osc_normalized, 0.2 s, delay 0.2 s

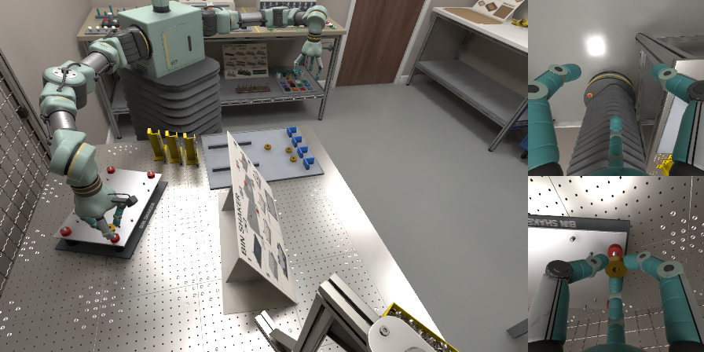R 497 -647 115, 0 1 -100, 4 -100 -1, 22, tips 0 -19 146, 17 9 145, -16 9 146. L 487 424 178, 0 1 -100, 97 -23 0, 94, tips 0 55 146, 47 -27 147, -47 -27 147. Base. Camera 1067 -810 767, -39 61 -69, 81 58 6

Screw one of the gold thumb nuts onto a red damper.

[-0.001, 0.000, -0.039, 0.000, 0.000, 0.000, 0.90, 0.000, 0.000, 0.000, 0.000, 0.000, 0.000, 0.000, 0.000, 0.000, 0.000, 0.000, 0.000, 0.000, 0.000, 0.000, -0.31, 0.000, 0.000, 0.000, 0.000, 0.000, 0.000, 0.000, 0.000, 0.000, 0.000, 0.000, 0.000]
